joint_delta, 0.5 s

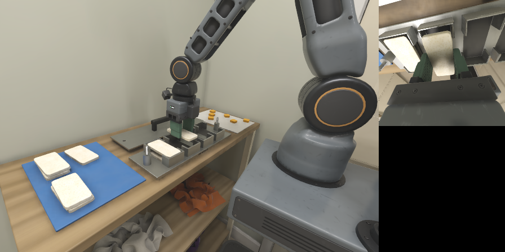R joints -10 17 128 0 34 17, 404 58 932, 0 0 -100, -11 -99 0, 44. Torso joints 523. Base. Camera 110 482 1164, 49 -78 -38, -83 -56 7

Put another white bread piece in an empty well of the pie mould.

R499542505499454503499 B500500500
